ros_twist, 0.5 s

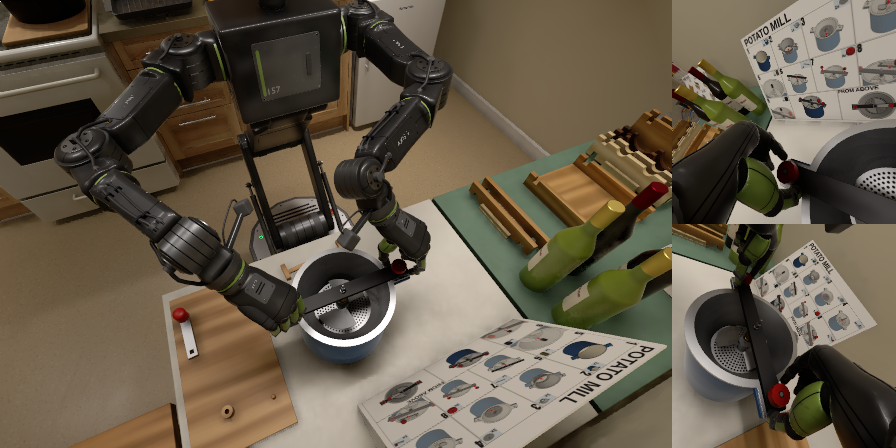R 612 -213 178, 0 0 -100, 70 71 0, 23, tips 15 20 125, 15 73 125, 7 43 74, -10 40 66, -22 39 60. L 617 32 178, 0 -1 -100, -71 -70 0, 23, tips 15 -20 124, 15 -73 126, 6 -44 74, -10 -41 66, -21 -39 59. Base. Camera 849 -214 759, -53 24 -81, 41 91 0

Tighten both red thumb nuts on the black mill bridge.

right_twist: {linear: {x: 0.000, y: 0.002, z: 0.003}, angular: {x: 0.01, y: 0.00, z: 0.45}}
right_gripper: {position: 0.021}
right_thumb: {thumb_x: 0.000, thumb_y: 0.008, thumb_z: 0.000}
right_index: {index_x: 0.000, index_y: -0.005, index_z: 0.000}
right_middle: {middle_x: 0.000, middle_y: 0.000, middle_z: 0.000}
right_ring: {ring_x: 0.000, ring_y: 0.000, ring_z: 0.000}
right_little: {little_x: 0.000, little_y: 0.000, little_z: 0.000}
left_twist: {linear: {x: 0.000, y: 0.001, z: 0.001}, angular: {x: 0.01, y: 0.00, z: 0.46}}
left_gripper: {position: 0.021}
left_thumb: {thumb_x: 0.000, thumb_y: -0.005, thumb_z: 0.000}
left_index: {index_x: 0.000, index_y: 0.006, index_z: 0.000}
left_middle: {middle_x: 0.000, middle_y: 0.000, middle_z: 0.000}
left_ring: {ring_x: 0.000, ring_y: 0.000, ring_z: 0.000}
left_little: {little_x: 0.000, little_y: 0.000, little_z: 0.000}
cmd_vel: {linear: {x: 0.000, y: 0.000}, angular: {z: 0.000}}
